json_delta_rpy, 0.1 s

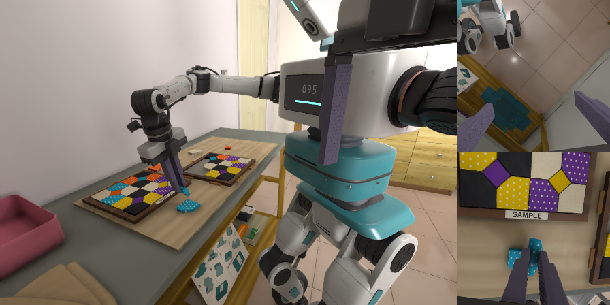R 475 -158 879, -18 -13 -97, -79 -56 23, 14. L 322 300 1081, 0 0 -100, 0 100 0, 128. Base. Camera 534 411 1180, -35 -87 -34, -92 38 -4

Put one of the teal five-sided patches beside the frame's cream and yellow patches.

{"right": {"position": {"x": -12.3, "y": -19.1, "z": 0.0}, "rotation": {"roll": -0.6, "pitch": 0.5, "yaw": 0.4}, "grip": 0.10}}
